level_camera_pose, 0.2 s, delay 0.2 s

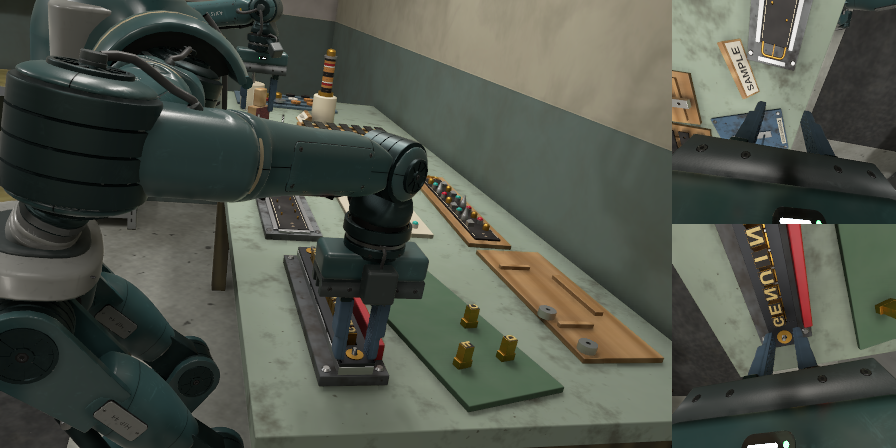R 73 360 559, 0 100 0, 98 0 21, 26. L -144 265 1349, 0 100 0, -98 -1 -21, 50. Base. Camera 1201, 5 36 93, 99 -14 0
R518590390500600500598500521026 L464566587500600500402499479050 B500500500

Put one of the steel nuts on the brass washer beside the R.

R521585392500600500599500512026
